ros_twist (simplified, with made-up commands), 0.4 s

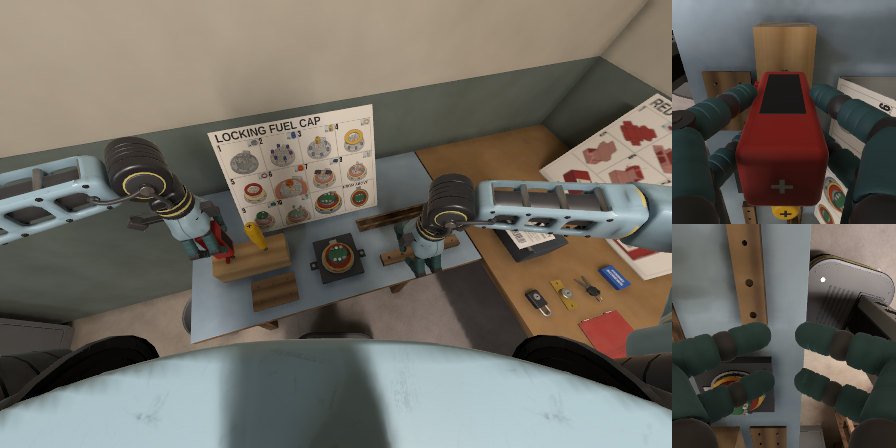R 330 -181 115, 0 0 -100, -96 -27 0, 13, tips 19 -15 109, 19 14 109, -19 15 109, -19 -14 109. L 342 269 176, 0 0 -100, 96 27 0, 35, tips 19 25 130, 19 -26 131, -19 -26 131, -19 26 131. Base. Head 0 60. Camera 120 0 633, 50 0 -87, 0 -100 0

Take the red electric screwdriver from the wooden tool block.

right_twist: {linear: {x: 0.000, y: 0.000, z: 0.000}, angular: {x: 0.00, y: 0.00, z: 0.00}}
right_gripper: {position: 0.013}
right_thumb: {thumb_x: 0.000, thumb_y: 0.000, thumb_z: 0.000}
right_index: {index_x: 0.000, index_y: 0.000, index_z: 0.000}
right_middle: {middle_x: 0.000, middle_y: 0.000, middle_z: 0.000}
right_ring: {ring_x: 0.000, ring_y: 0.000, ring_z: 0.000}
left_twist: {linear: {x: 0.001, y: 0.000, z: 0.064}, angular: {x: 0.00, y: 0.00, z: 0.00}}
left_gripper: {position: 0.020}
left_thumb: {thumb_x: 0.000, thumb_y: 0.000, thumb_z: 0.000}
left_index: {index_x: 0.000, index_y: 0.000, index_z: 0.000}
left_middle: {middle_x: 0.000, middle_y: 0.000, middle_z: 0.000}
left_ring: {ring_x: 0.000, ring_y: 0.000, ring_z: 0.000}
cmd_vel: {linear: {x: 0.000, y: 0.000}, angular: {z: 0.000}}
head: {pan: 0.00, tilt: 0.00}
